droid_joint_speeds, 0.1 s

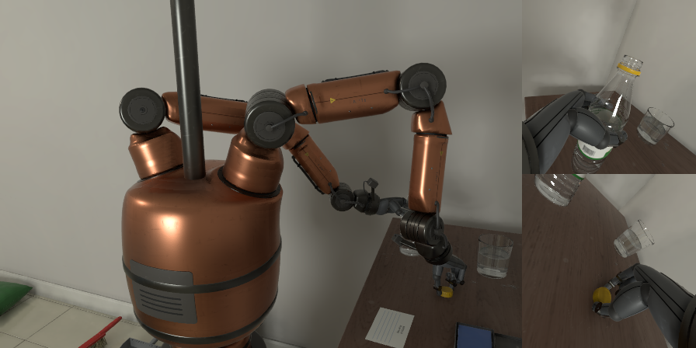R joints 66 54 -22 111 -42 -48 11, 161 -568 13, 0 0 -100, 76 -65 0, 16, tips 13 19 105, 12 58 106, 5 37 57, -8 34 52. L joints -50 108 1 53 158 38 -104, 348 -478 113, -29 -90 -34, -95 31 -1, 44, tips 13 -14 104, 17 -72 106, 4 -70 106, -11 -74 102. Torso joints 243. Camera -902 -571 617, 87 39 -30, 40 -91 -3

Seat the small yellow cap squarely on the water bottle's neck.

[-0.02, -0.13, -0.01, 0.10, -0.04, 0.02, 0.01, 0.99, 0.000, 0.000, 0.000, 0.000, 0.000, 0.000, 0.000, 0.000, 0.000, 0.000, 0.000, 0.000, 0.00, 0.00, 0.00, 0.01, 0.00, 0.01, 0.00, 0.63, 0.000, 0.000, 0.000, 0.000, 0.000, 0.000, 0.000, 0.000, 0.000, 0.000, 0.000, 0.000, 0.000]
